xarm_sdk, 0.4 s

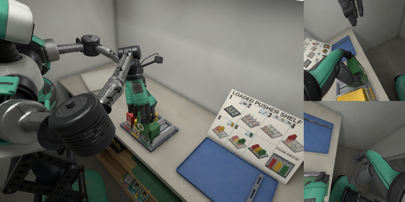R 404 -220 333, 5 16 -99, -5 -99 -16, 51, tips 15 14 124, 24 80 126, 6 80 125, -10 40 66, -22 39 60. L 453 -125 210, -14 -11 -98, -41 91 -4, 50, tips 15 -15 124, 24 -80 125, 7 -80 125, -10 -43 56, -22 -42 51. Base. Camera 218 -692 772, 35 72 -60, 92 -39 6
right.set_servo_cartesian([404.3, -219.9, 332.8, -170.8, -2.3, -3.5])
right.set_gripper_position(454)
right.move_thumb(15.0, 13.6, 124.4)
right.move_index(23.6, 79.9, 125.5)
right.move_middle(6.1, 79.8, 125.3)
right.move_ring(-9.7, 40.1, 65.7)
right.move_little(-21.5, 39.1, 59.8)
left.set_servo_cartesian([452.6, -125.0, 209.9, -177.8, -10.1, -156.3])
left.set_gripper_position(442)
left.move_thumb(14.8, -14.8, 124.3)
left.move_index(23.7, -79.6, 125.3)
left.move_middle(6.6, -79.8, 125.4)
left.move_ring(-9.9, -42.8, 56.1)
left.move_little(-21.9, -42.2, 50.9)
base.move(0.0, 0.0, 0.0)

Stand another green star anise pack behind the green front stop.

right.set_servo_cartesian([404.4, -219.4, 333.3, -170.7, -2.3, -3.5])
right.set_gripper_position(452)
right.move_thumb(15.0, 13.2, 124.4)
right.move_index(23.6, 80.4, 125.5)
right.move_middle(6.1, 80.4, 125.3)
right.move_ring(-9.7, 40.1, 65.5)
right.move_little(-21.2, 39.2, 59.3)
left.set_servo_cartesian([448.1, -135.5, 166.2, -177.7, -10.0, -158.5])
left.set_gripper_position(312)
left.move_thumb(18.7, -56.6, 110.3)
left.move_index(21.6, -57.1, 120.5)
left.move_middle(5.9, -57.6, 119.2)
left.move_ring(-10.1, -42.3, 55.9)
left.move_little(-21.6, -42.2, 50.8)
base.move(0.0, -0.1, 0.0)
